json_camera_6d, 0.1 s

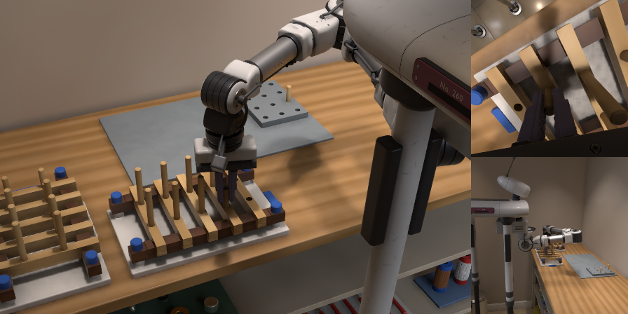R -19 72 1248, 0 82 57, -99 8 -10, 11. Base. Camera 855, 0 -82 -57
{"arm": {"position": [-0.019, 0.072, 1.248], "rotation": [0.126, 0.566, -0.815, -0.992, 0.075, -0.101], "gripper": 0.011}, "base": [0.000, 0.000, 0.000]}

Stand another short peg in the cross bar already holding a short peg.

{"arm": {"position": [-0.019, 0.073, 1.248], "rotation": [0.126, 0.566, -0.815, -0.992, 0.075, -0.101], "gripper": 0.029}, "base": [0.000, 0.000, 0.000]}
